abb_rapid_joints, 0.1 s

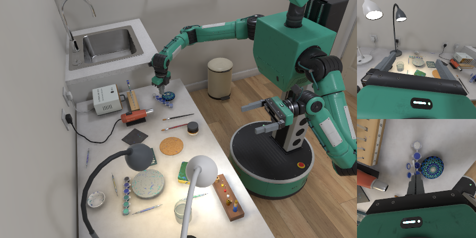R joints 78 37 -78 86 73 -97 -75, 675 -238 833, 7 -11 -99, -85 -53 0, 1. L joints 9 48 27 139 -129 65 15, 523 403 1093, 98 -16 -11, -17 -98 -5, 110. Torso joints 517. Base. Camera 937 931 1697, -21 -71 -67, -93 35 -8
T_ROB_R: MoveAbsJ [78.5,37.1,-77.6,86.2,73.3,-96.5,-75.1], vmax, fine, tool0;
T_ROB_R: g_MoveTo 1.2;
T_ROB_L: MoveAbsJ [8.8,47.6,27.1,138.8,-129.3,64.6,14.8], vmax, fine, tool0;
T_ROB_L: g_MoveTo 110.0;
Set_torso [516.5];
Set_base [0.0,0.0,0.0];

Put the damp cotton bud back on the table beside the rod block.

T_ROB_R: MoveAbsJ [79.0,31.9,-76.1,71.7,74.7,-95.3,-79.2], vmax, fine, tool0;
T_ROB_R: g_MoveTo 0.0;
T_ROB_L: MoveAbsJ [8.7,47.6,27.1,138.8,-129.3,64.5,14.7], vmax, fine, tool0;
Set_base [-0.1,0.0,0.0];
